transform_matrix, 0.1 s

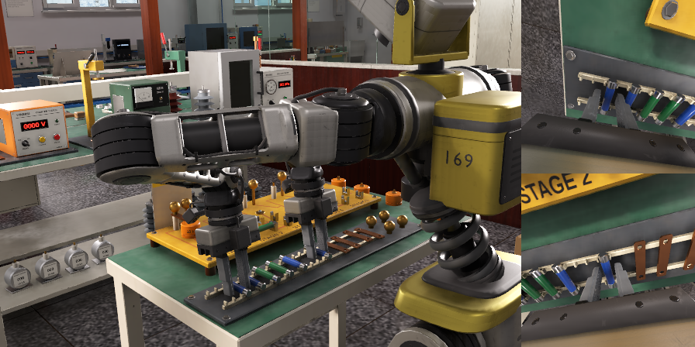R 265 36 19, -18 0 -98, 0 -100 0, 25. L 263 257 19, -17 0 -98, 1 -100 0, 27. Base. Camera -460 820 483, 73 -63 -27, -66 -75 -3
right matrix: 0.985 0.004 -0.175 0.265 0.004 -1.000 -0.002 0.036 -0.175 0.001 -0.985 0.019; gripper: 0.025
left matrix: 0.985 0.011 -0.174 0.263 0.010 -1.000 -0.005 0.257 -0.174 0.003 -0.985 0.019; gripper: 0.027
base: 0.000 0.000 0.000

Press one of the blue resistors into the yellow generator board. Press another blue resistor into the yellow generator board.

right matrix: 0.985 0.004 -0.175 0.265 0.003 -1.000 -0.002 0.036 -0.175 0.001 -0.985 0.020; gripper: 0.000
left matrix: 0.985 0.011 -0.173 0.262 0.010 -1.000 -0.005 0.257 -0.173 0.003 -0.985 0.019; gripper: 0.000
